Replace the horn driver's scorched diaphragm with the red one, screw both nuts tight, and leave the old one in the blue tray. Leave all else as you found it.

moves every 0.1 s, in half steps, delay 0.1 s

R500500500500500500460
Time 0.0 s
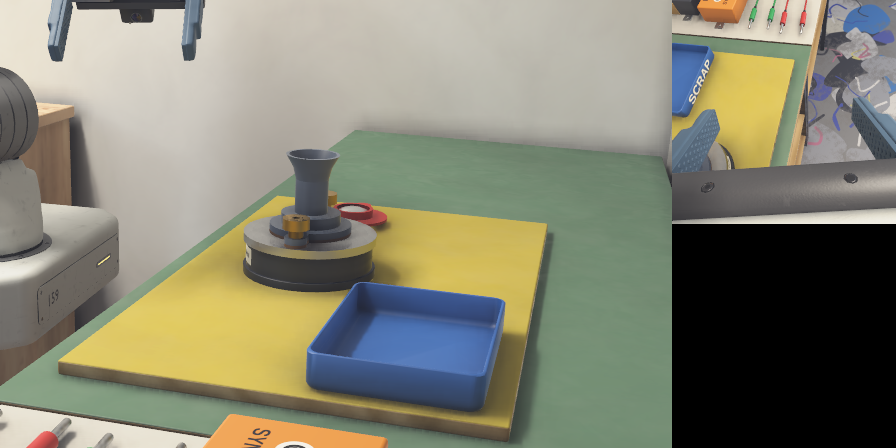C515 R450527485506562421400504496110e367458566

R508502498506504498460
R522506496514508496460
R536510491520514496500
R544510491526518494500
R548510489530518493460
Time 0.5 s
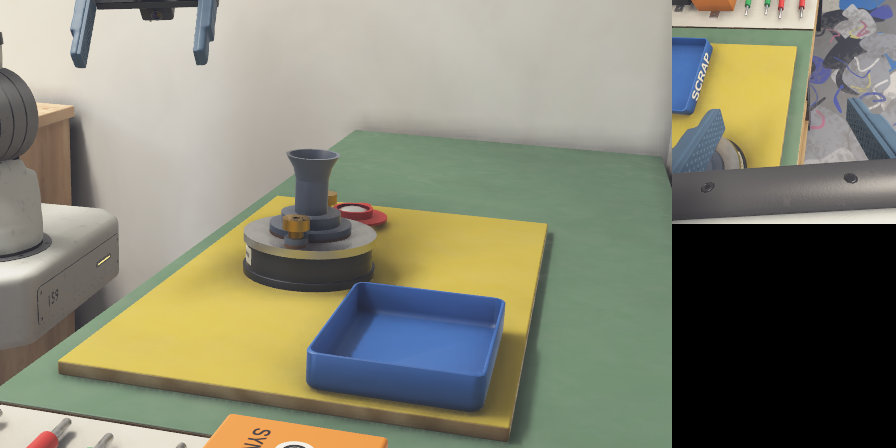C515 R455528484502570428400507505097e373457564

R548512489530518491460
R548512491530520491460
R548510491528520494460
R548510491528518494467
R548512491530518491500
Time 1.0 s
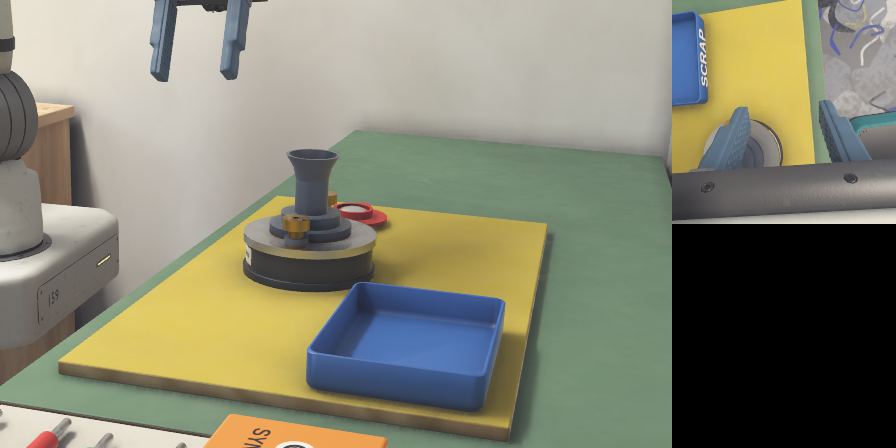C515 R468531481496587450404510525052e391455555

R550512493530518491500
R550512493530520493500
R550512491530520493500
R548514491528520492500
R550516493528518492500
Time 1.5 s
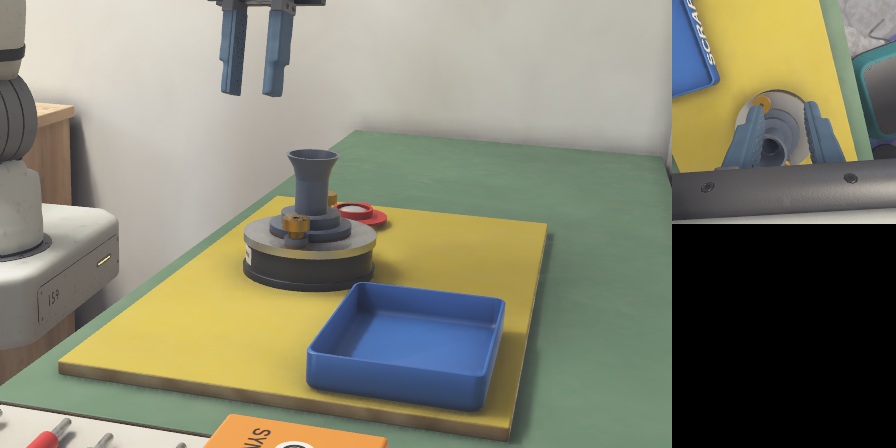C515 R482534479495597477411506545032e408457544

R550518493530518491500
R544524493526516494500
R532526493518514496500
R518520498510508496500
R508510500
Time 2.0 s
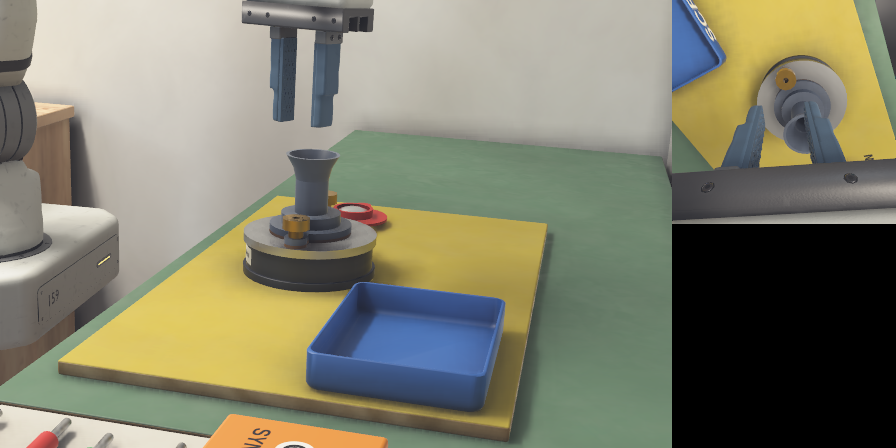C515 R493540477499600499419500558032e420462533

hold
R500498500500500500500
hold
hold
R498510500
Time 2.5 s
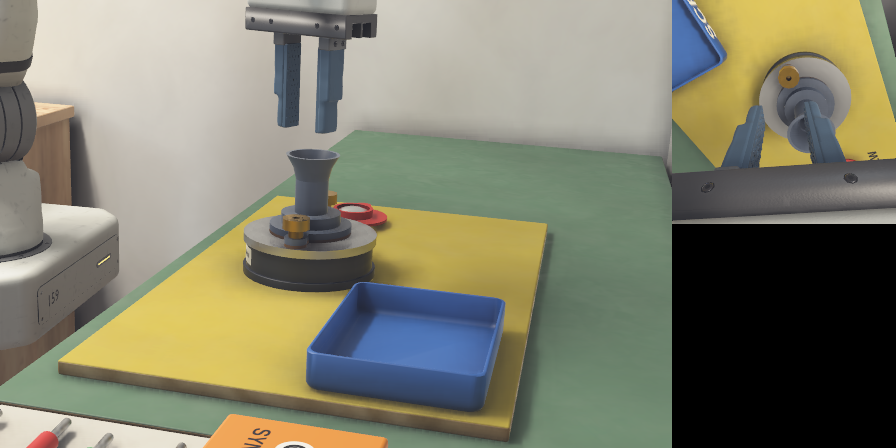C515 R493541477500600500419500559032e421462532

R496524500
R494548500
R492572500502500500500
R492578500
R496566500
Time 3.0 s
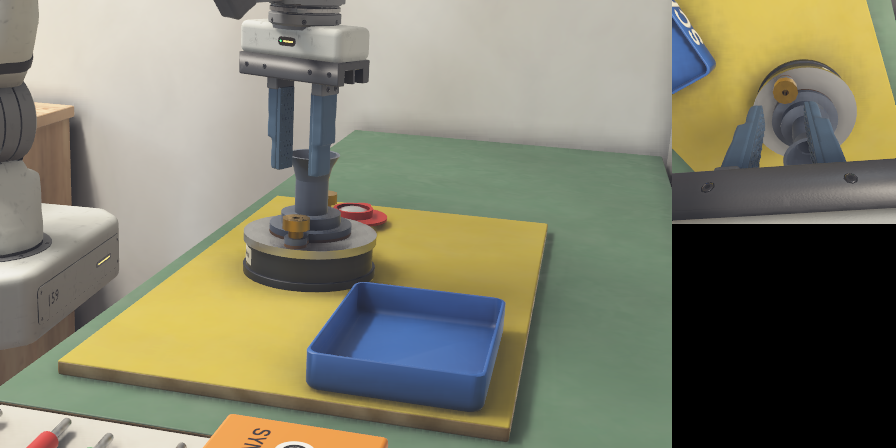C515 R492553477500600501419499559032e422463531

R498548500
R500534500
R500520500
hold
hold
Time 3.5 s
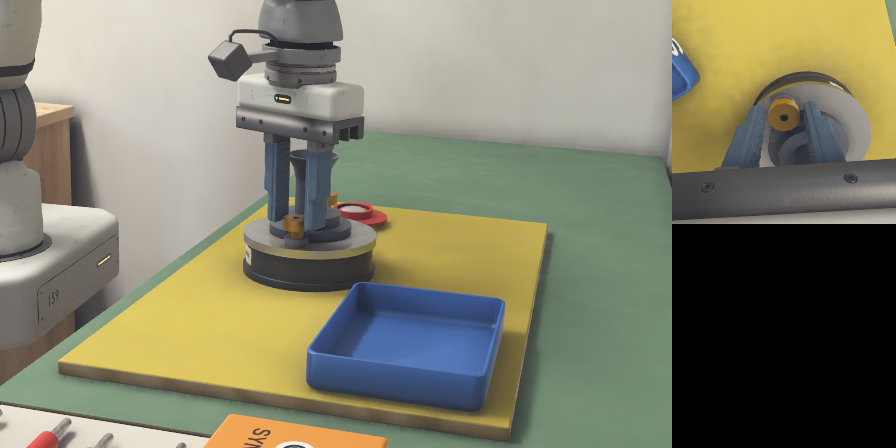C515 R491563477500600501419500559032e425465529

R500500500500502502468
hold
R500500500500500500500
hold
hold
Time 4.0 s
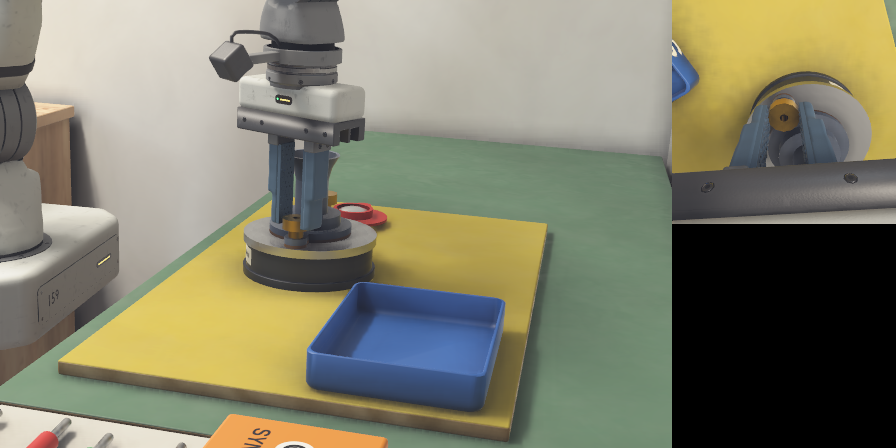C515 R491563477499600501419499559024e425465529

hold
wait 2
R500498500500480500500
R500498500500456500500
R500498500500426500500
R500498500500402500500
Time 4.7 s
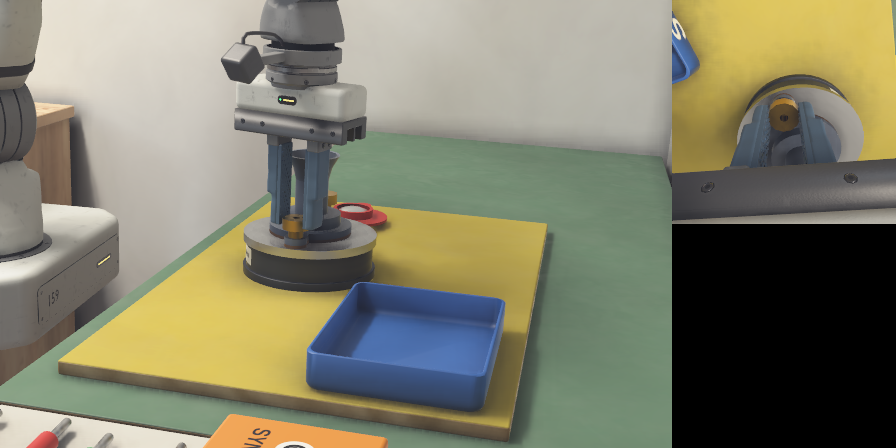C515 R491563477499600501408499540023e425465529

R500498500500390500500
R500498500500392498500
R500498500500416498500
R500500500500446500510
R500500500500488500506
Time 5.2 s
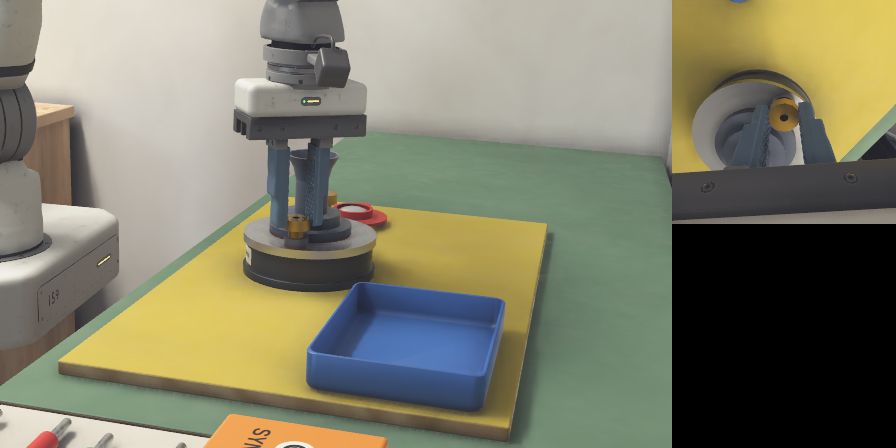C515 R491563477499600500410499456023e425465529

R500500500500530498500
R498500500500570500500
R498498500500596500500
R500500500500608500500
R500500500500612500500
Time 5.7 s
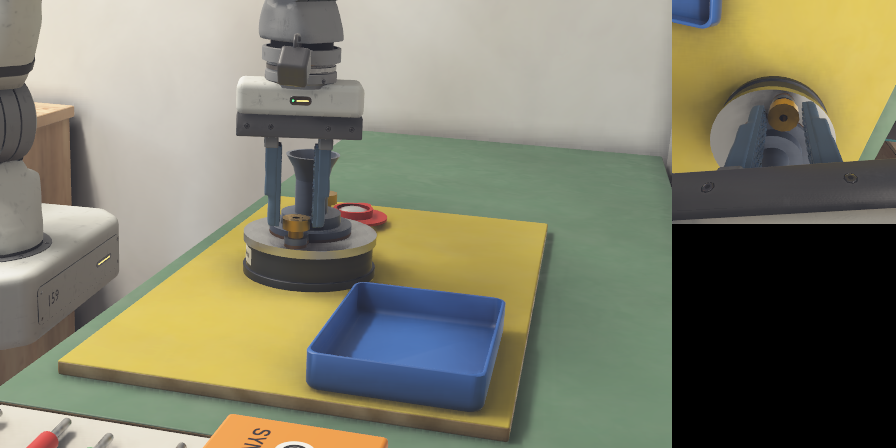C515 R491563477500600500400500504029e425465529

R500500500500612500500
R500500500500606500500
R500500500500584500500
R500498500500554500471
R500498500500510500500
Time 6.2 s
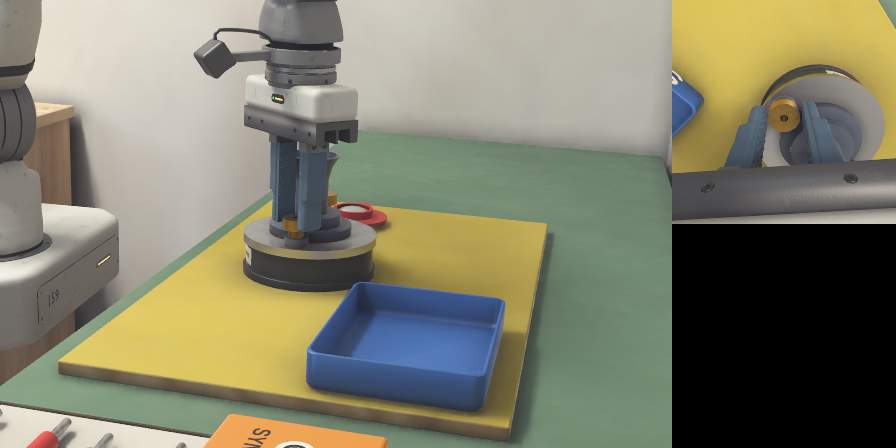C515 R491563477500600500441500581029e425465529

R500500500500470500500
R500500500500430500500
R500500500500402500500
R500500500500392500500
R500500500500390500500
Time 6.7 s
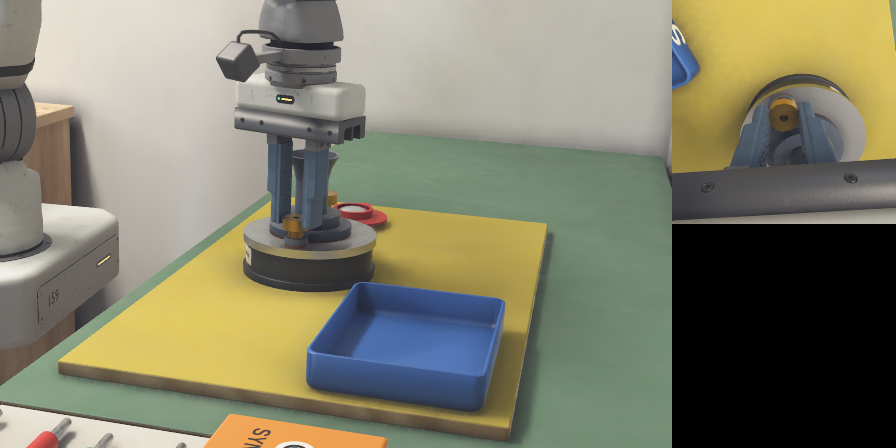C515 R491563477500600500409500541023e425465529

R500500500500388500500
R500500500500392500500
R500500500500416500500
R500500500500446500510
R500500500500490500506
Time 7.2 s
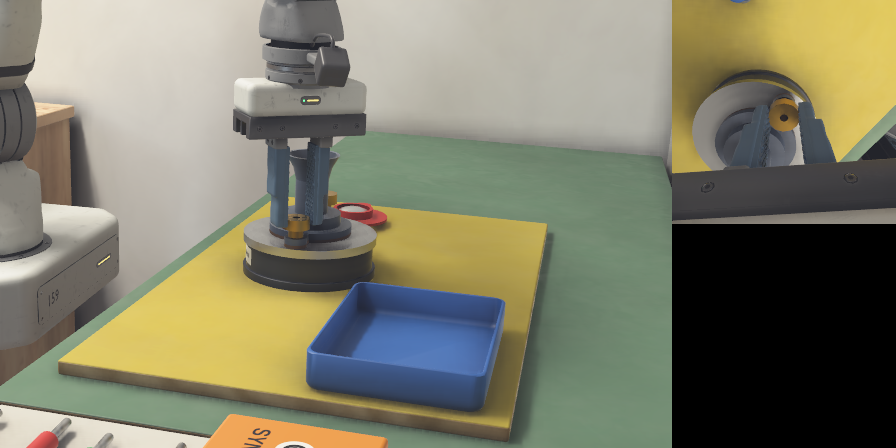C515 R491563477500600500411500455023e425465529

R498500500500530500500
R498500500500570500500
R500500500500596500500
R500500500500608500500
R500500500500612500500
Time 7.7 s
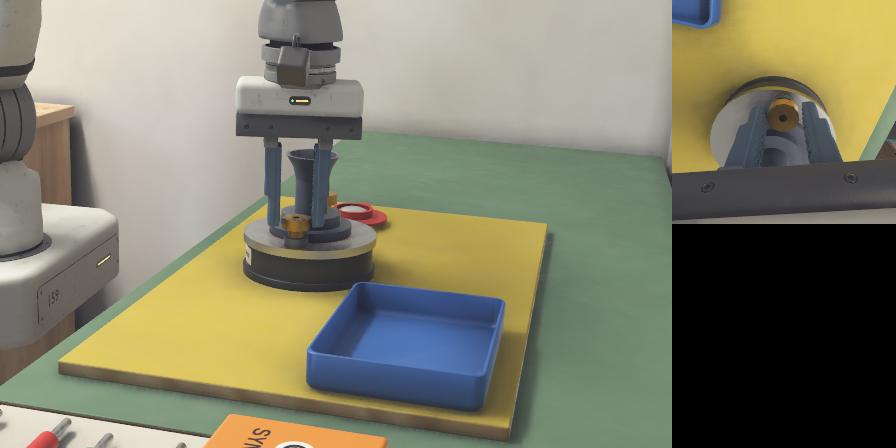C515 R491563477500600500400500504029e425465529

R500498500500612500500
R500500500500606500500
R500500500500584500500
R500500500500554500471
R500500500500510500500
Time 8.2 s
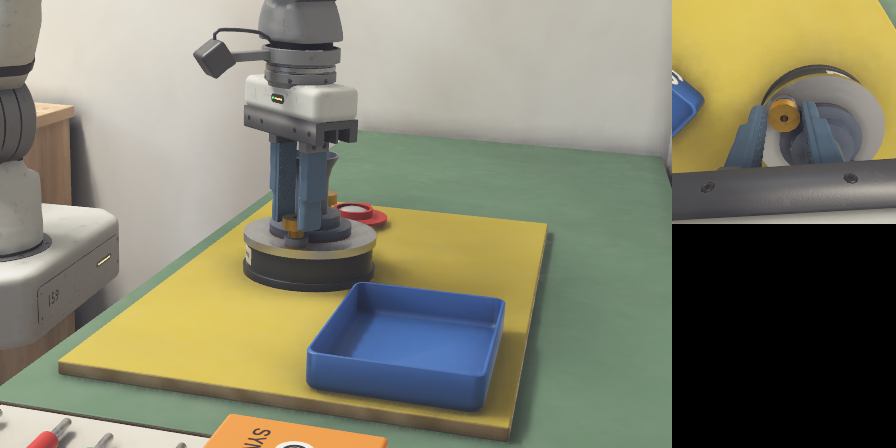C515 R491563477500600500441500581029e425465529

R500500500500470500500
R500500500500430500500
R500500500500404500500
R500500500500392500500
R500500500500388500500
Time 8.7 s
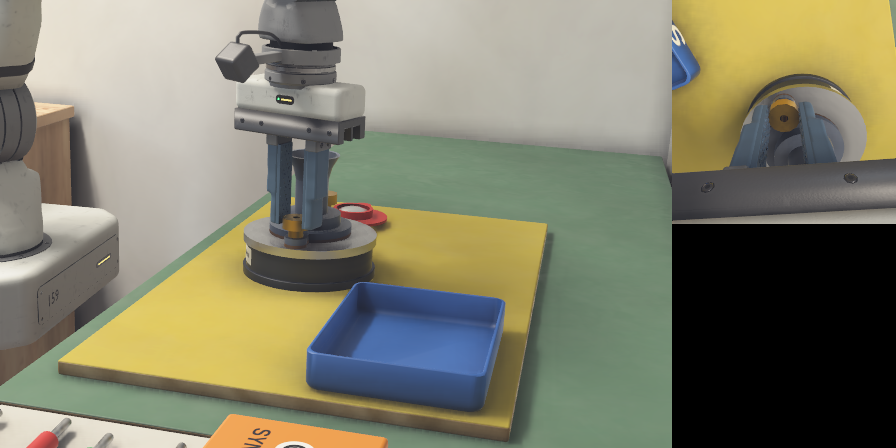C515 R491563477500600500409500542024e425465529

R500500500500388500500
R500500500500392500500
R500500500500416500500
R498500500500446500510
R498500500500490500505
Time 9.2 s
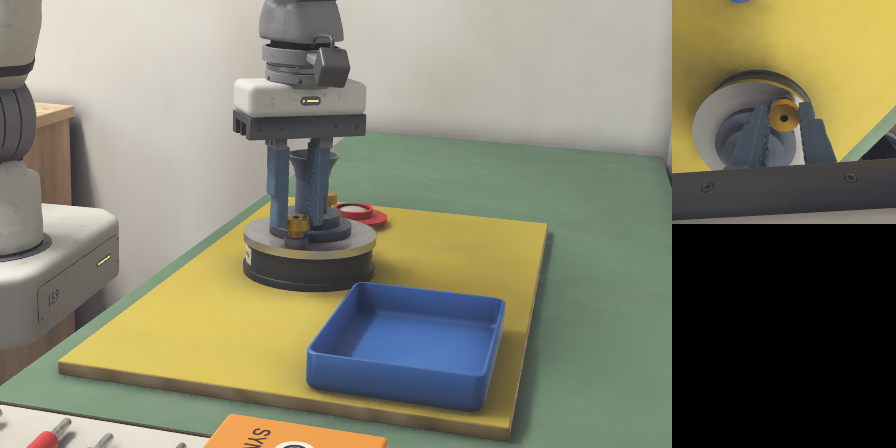C515 R491563477500600500411500455024e425465529

R500500500500530500500
R500498500500570500500
R500500500500596500500
R500500500500608502500
R500500500500612502500
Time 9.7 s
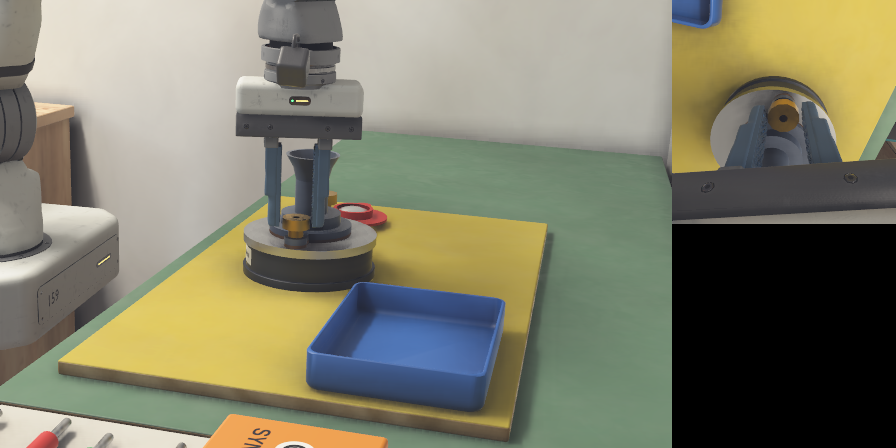C515 R491563477500600500400500504029e425465529

R500500500500612500500
R500498500500608500500
R500498500500584500500
R500500500500556500500
R500500500500528500500
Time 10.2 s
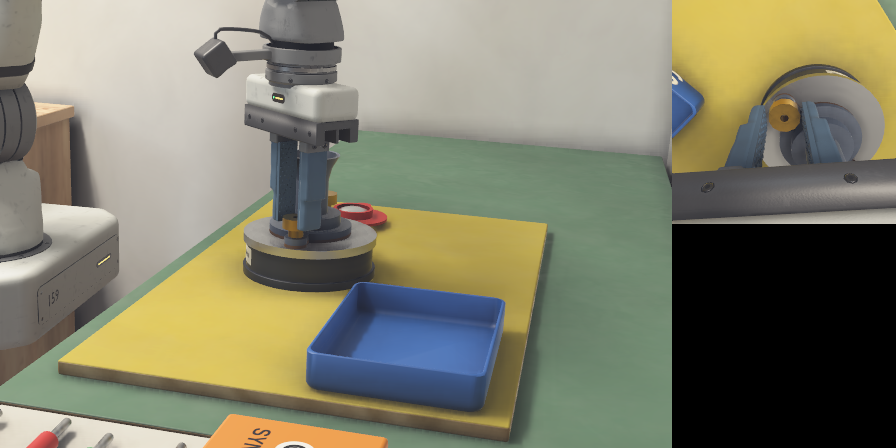C515 R491563477500600501441499581029e425465529

R500500500500510500500
hold
hold
R500500500500480500471
R500500500500458500500
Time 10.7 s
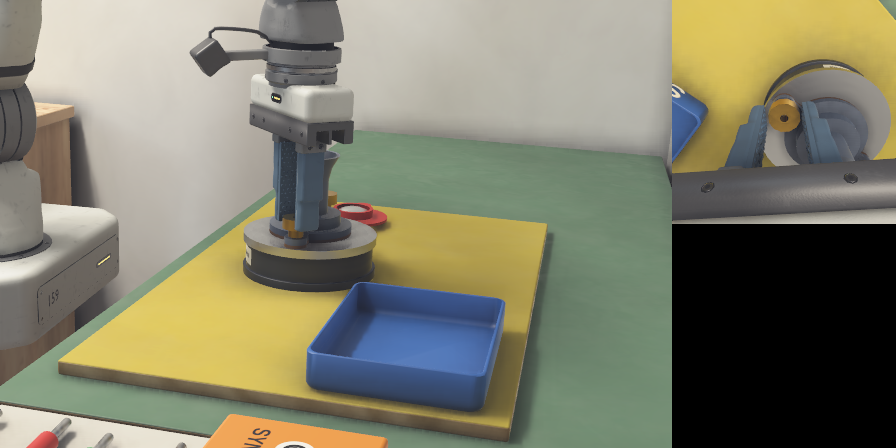C515 R491563477500600501447499585029e425465529

R500500500500428500500
R500500500500404500500
R500500500500392500500
R500500500500388500500
R500500500500388500500
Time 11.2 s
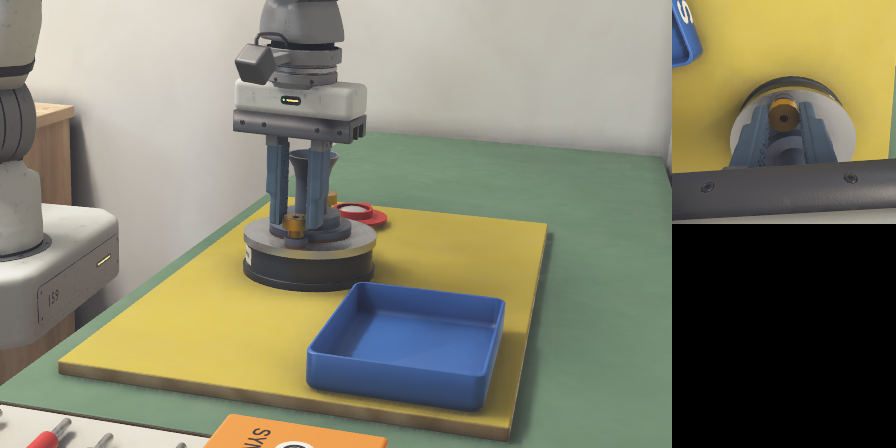C515 R491563477499600500403499522024e425465529

R500500500500392500500
R500500500500416500500
R500500500500446500510
R500500500500490500505
R500500500500530500500
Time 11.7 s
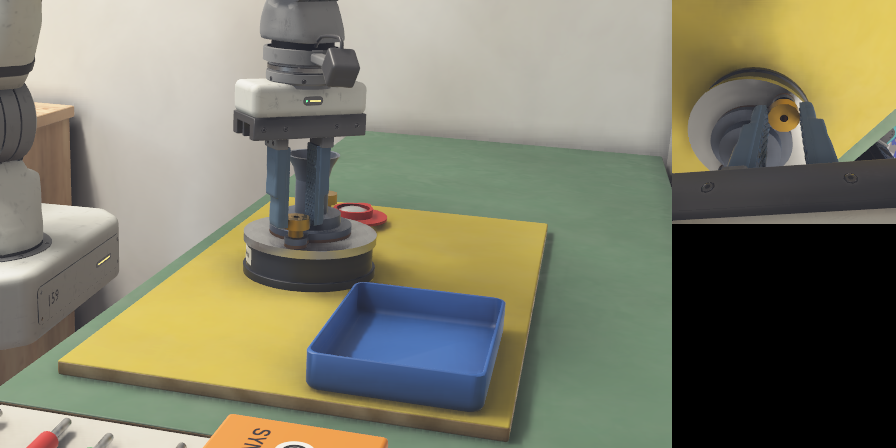C515 R491563477499600500413499451030e425465529

R500500500500570500500
R500498500500596500500
R500498500500608500500
R500500500500612500500
R500500500500612500500
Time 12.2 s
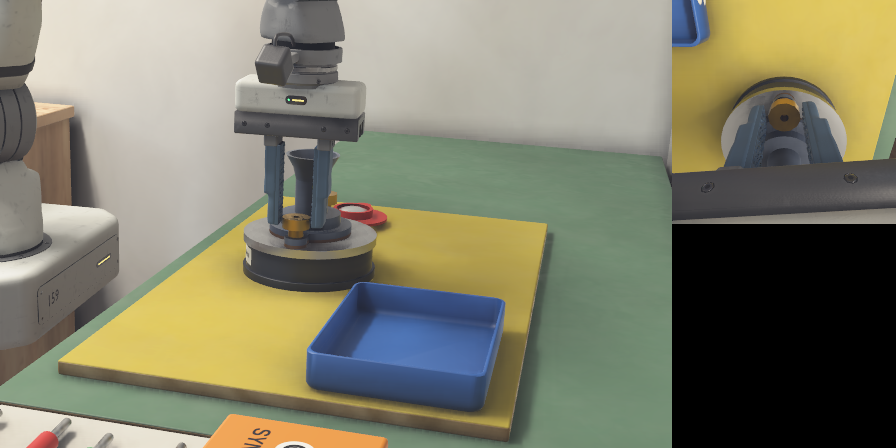C515 R492563477499600500403499525029e425465529

R498500500500608500500
R498500500500584500500
R500500500500554500471
R500500500500510500500
R500500500500470500500
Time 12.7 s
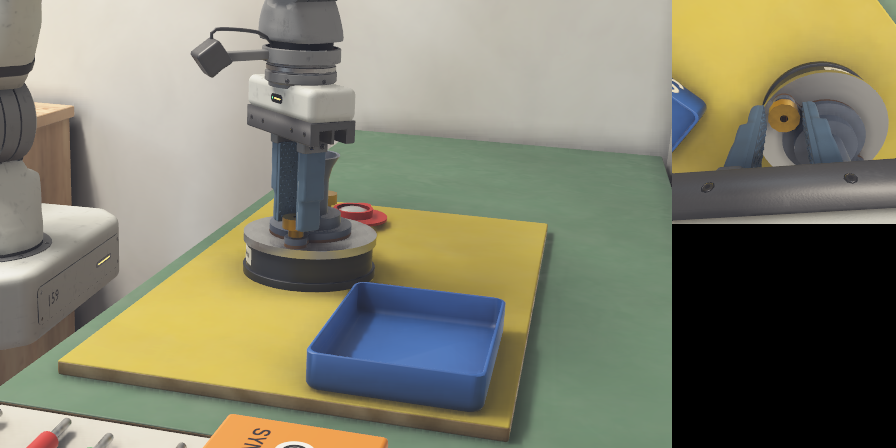C515 R491563477500600501445499583029e425465529

R500498500500430500500
R500498500500402500500
R500498500500390500500
R500498500500388500500
R500498500500388500500
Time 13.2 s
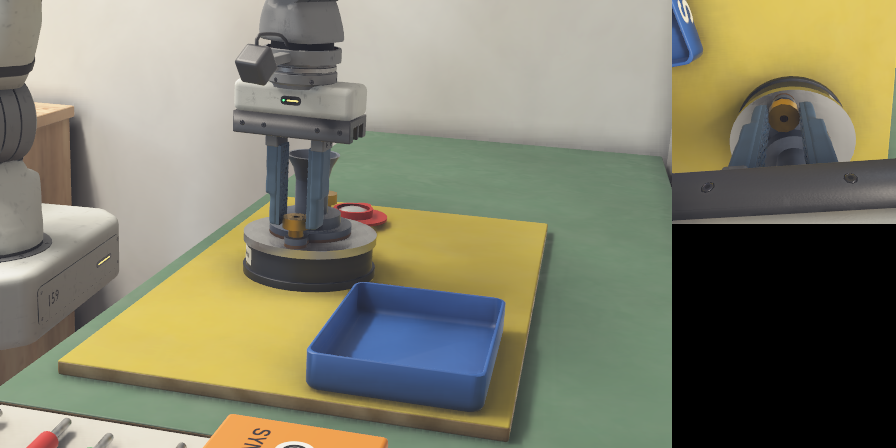C515 R491563477499600501402499522025e425465529

R500500500500394500500
R500500500500416500500
R500500500500446500510
R500500500500490500504
R500500500500530500500
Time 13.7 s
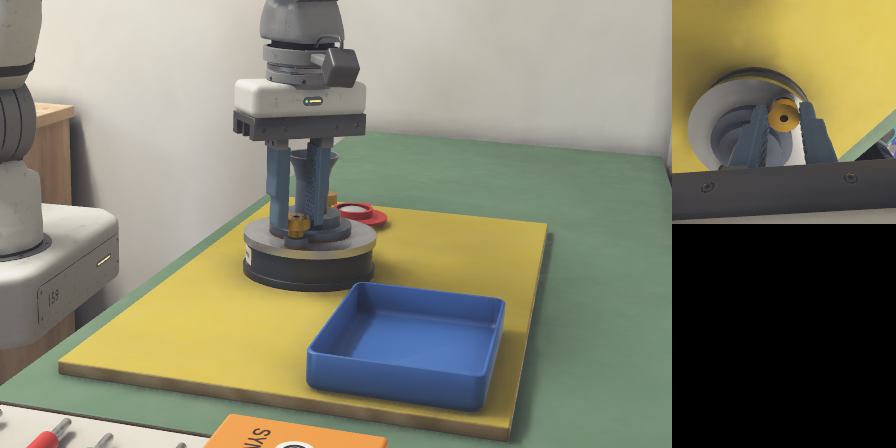C515 R491563477499600500413500451025e425465529

R500500500500570500500
R500498500500598500500
R500498500500608500500
R500500500500610500500
R500500500500612500500
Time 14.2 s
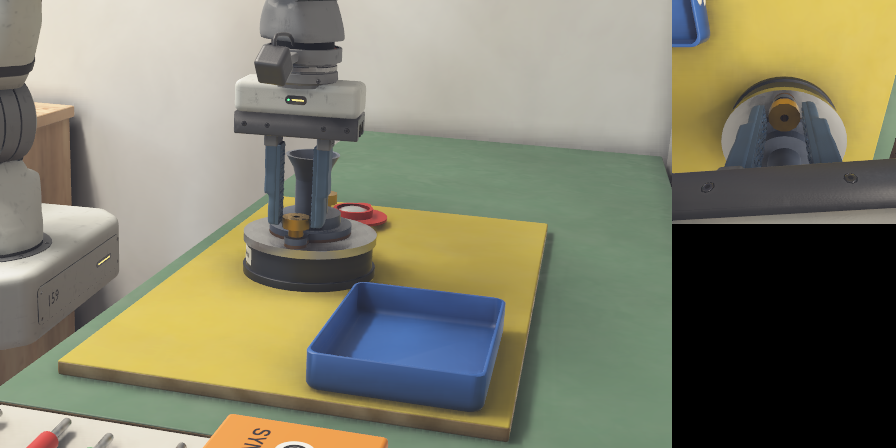C515 R492563477500600501403499525029e425465529

R498500500500608500500
R498500500500584500500
R500500500500554500471
R500500500500510500500
R500500500500470500500
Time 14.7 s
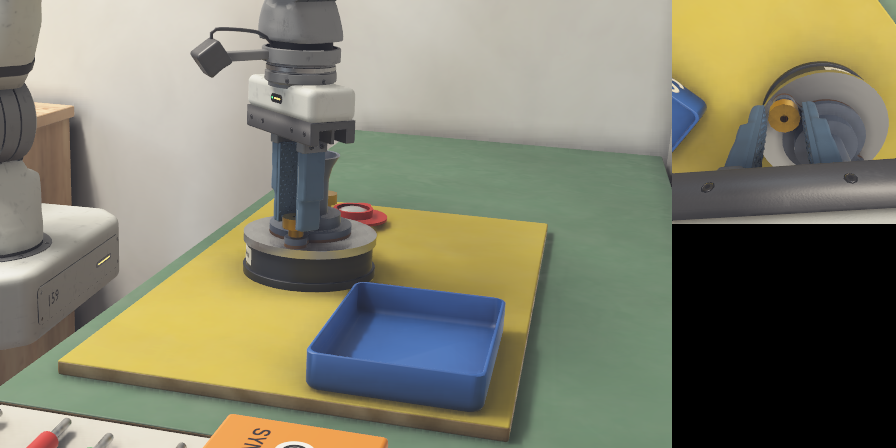C515 R491563477500600500445500583029e425465529

R500498500500430500500
R500498500500402500500
R500498500500390500500
R500500500500388500500
R500500500500388500500
